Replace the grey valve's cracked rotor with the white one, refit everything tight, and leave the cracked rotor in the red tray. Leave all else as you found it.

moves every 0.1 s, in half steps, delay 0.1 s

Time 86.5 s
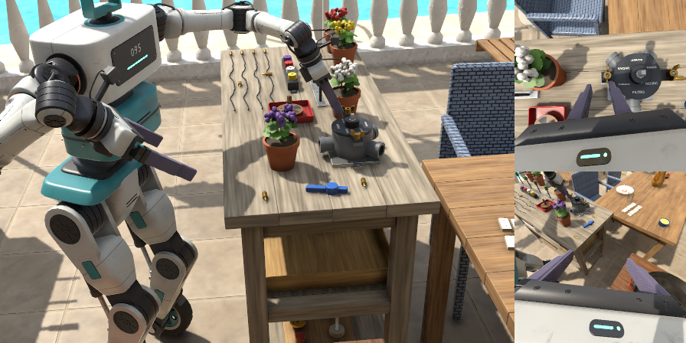C531 R455652518559566546555509417128e359649514 L550710688542590507517500401040e480655745

L568502540
L579500506500500500500
L565500469
L522498445
L472498440
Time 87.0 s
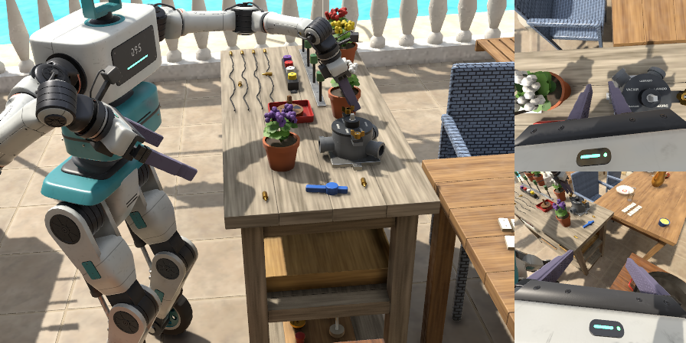C531 R455652518559566546555509417128e359649514 L564711691541591507517500401039e483655740

L438498460
L417502492e479494541
L436502529
L480502556
L527502558
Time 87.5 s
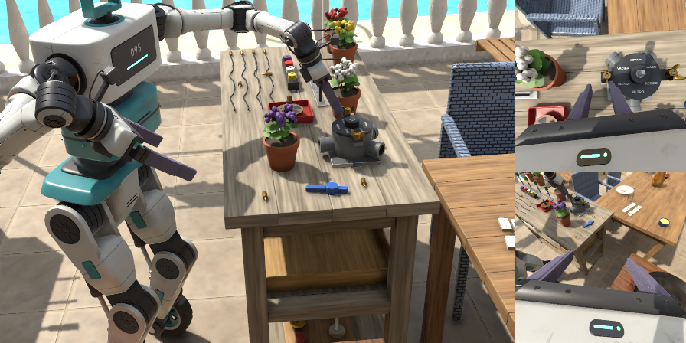C531 R455652518559566547555509417128e359649514 L550710688542590507517500401040e480655745

L568500540
L578500505
L562500469
L520500446
L473498442
